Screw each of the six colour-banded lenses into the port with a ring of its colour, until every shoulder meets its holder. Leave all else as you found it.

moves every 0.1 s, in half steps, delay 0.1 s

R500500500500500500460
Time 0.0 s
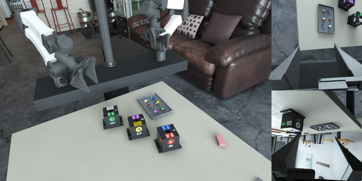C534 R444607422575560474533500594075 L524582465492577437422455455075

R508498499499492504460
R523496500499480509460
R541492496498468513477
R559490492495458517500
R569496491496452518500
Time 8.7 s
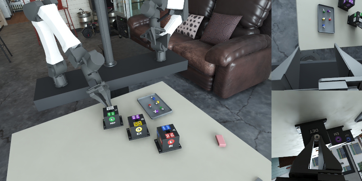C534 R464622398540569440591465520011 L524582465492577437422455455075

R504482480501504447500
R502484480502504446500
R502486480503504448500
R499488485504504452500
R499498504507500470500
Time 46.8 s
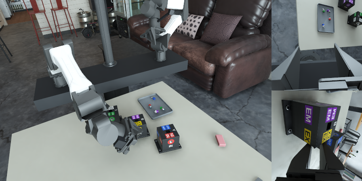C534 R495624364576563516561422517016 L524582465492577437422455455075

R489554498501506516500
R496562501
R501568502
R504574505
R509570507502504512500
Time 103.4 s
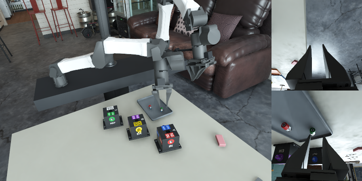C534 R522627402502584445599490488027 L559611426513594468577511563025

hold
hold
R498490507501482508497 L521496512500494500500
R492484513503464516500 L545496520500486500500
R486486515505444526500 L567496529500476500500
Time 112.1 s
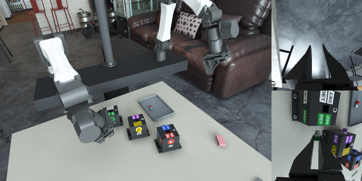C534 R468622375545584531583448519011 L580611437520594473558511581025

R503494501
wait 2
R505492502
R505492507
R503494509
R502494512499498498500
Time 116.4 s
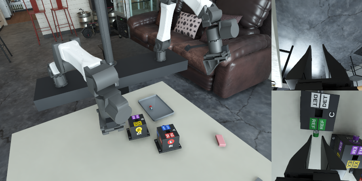C534 R468623377502599516597495522021 L580611437520594473558511581025

R502496506487500500500
R503496503485500499500
R501496504485502499500
R501496502485502499500
R499496503485502499500
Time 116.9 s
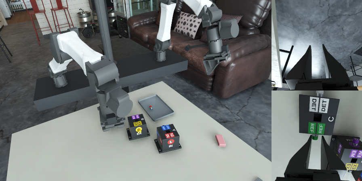C534 R469623378501600508598497522021 L580611437520594473558511581025

R495498504487500498495
R490502501491500499500
R485508499496500501500
R484516501498500505500
R481524500500500506500
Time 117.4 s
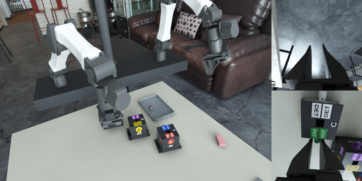C534 R467624379501600500598499521016 L580611437520594473558511581025

R475528500501500510500
R468532500500500513500
R465540502501500515500
R467542503
R494526506502500506500
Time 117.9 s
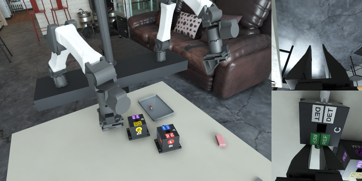C534 R466629379501600499598499521016 L580611437520594473558511581025

R523510511503500497500
R538496512504500488500
R543484515504498486500
R543478515503498484500
R541472513
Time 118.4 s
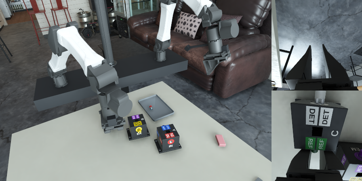C534 R469630380504600500598497521016 L580611437520594473558511581025

R540462511
R540454511
R539450510
R536452506501500485500
R512464498497500492500
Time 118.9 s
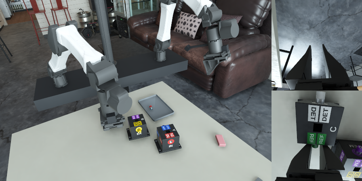C534 R469627380503600501598497522016 L580611437520594473558511581025

R485478488496500501500
R464494487497500510500
R456506494499500515500
R456516494
R456524494501502515500
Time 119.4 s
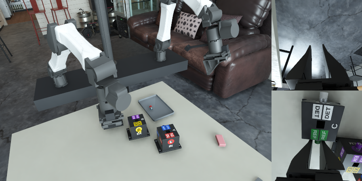C534 R466625379500600500597500522016 L580611437520594473558511581025

R456528494
R454532495
R454538495501500516500
R461538497501500515500
R492526501502500506500
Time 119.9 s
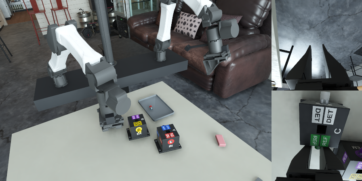C534 R466629379501600499598500522016 L580611437520594473558511581025

R525510504501500496500
R544494510502500489500
R547480513503498484500
R543474513
R541470513501498485500
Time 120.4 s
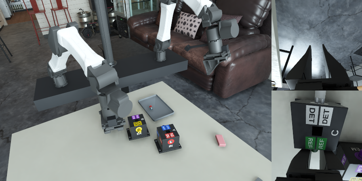C534 R469630380504600500598496521016 L580611437520594473558511581025

R540466511
R540458511
R539448510
R539446510
R541454509
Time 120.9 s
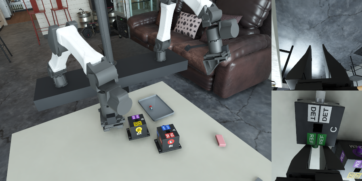C534 R469626380503600501598497522016 L580611437520594473558511581025

hold
hold
hold
R512480498497500492500
R484488491496500501500
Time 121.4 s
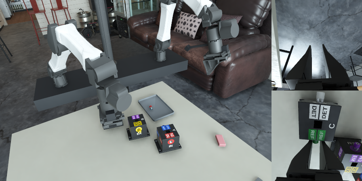C534 R468624380503600501598497522016 L580611437520594473558511581025

R464498489495500510500
R458512496499500515500
R456522496501500516500
R457528498501500516500
R457536498
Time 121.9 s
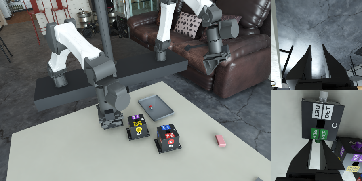C534 R466624379501600499598500522016 L580611437520594473558511581025

R455542499
R453544498
R459544497
R488528502503500508500
R522512507501500496500
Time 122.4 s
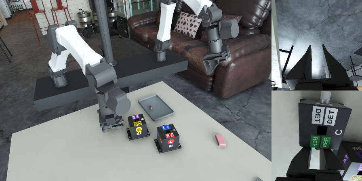C534 R466631379501600500598499522016 L580611437520594473558511581025

R541494513502500487500
R543484513504498486500
R541476513504498486500
R540468511
R537462510
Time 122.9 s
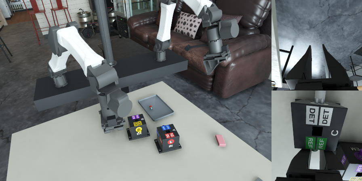C534 R469630380504600500598496521016 L580611437520594473558511581025

R537456510
R539452510
R534450507499500485500
R510462499497500492500
R483478489494500502500
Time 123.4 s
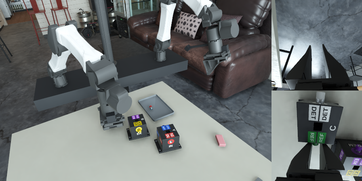C534 R468625380503600501598497521016 L580611437520594473558511581025

R464496489498500511500
R454512495501500516500
R456522496501500516500
R456530496
R454536497
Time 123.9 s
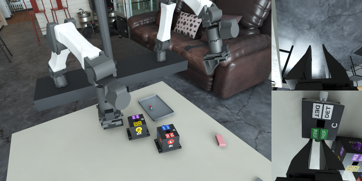C534 R466625379500600499598500522016 L580611437520594473558511581025

R454542497
R454544497
R460544499503502516500
R491534503505502507500
R523516507503500497500
